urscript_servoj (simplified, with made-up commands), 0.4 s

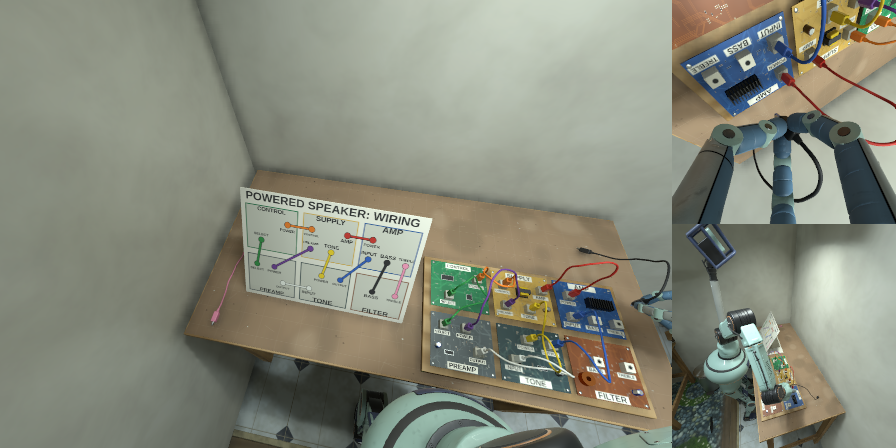R joints 65 44 97 49 62 -141, 338 -383 155, 48 41 -77, 57 52 63, 5, tips 0 -6 144, 11 5 145, -12 5 146. Torso joints 316. Base. Camera 37 224 754, 53 11 -84, 20 -98 0
servoj([1.1349, 0.7612, 1.6864, 0.8568, 1.0768, -2.4563])
rq_move(247)
set_thumb([0.000, -0.006, 0.144])
set_index([0.011, 0.005, 0.145])
set_middle([-0.012, 0.005, 0.146])
set_torso([0.316])
set_base([0.000, 0.000, 0.0000])

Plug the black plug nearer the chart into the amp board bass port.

servoj([1.1410, 0.8732, 1.6885, 0.8938, 1.0322, -2.5494])
rq_move(252)
set_thumb([0.000, -0.004, 0.144])
set_index([-0.011, 0.000, 0.132])
set_middle([0.012, 0.002, 0.132])
